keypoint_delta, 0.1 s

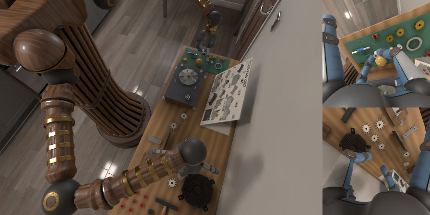R 89 802 86, 0 100 0, 31 0 95, 44, tips 0 -32 179, 146 0 157, 0 32 179, -146 0 157. L 297 966 897, 0 100 10, 100 -1 6, 11, tips 0 15 179, 131 0 169, 0 -15 179, -128 0 171. Base. Camera 1938, -2 91 41, 100 2 0

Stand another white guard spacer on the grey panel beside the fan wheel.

R500500500501500504498500495t500501500i500500500m500499500r500500500 L478463477493500494516500505t500495498i498500502m499508496r500500500
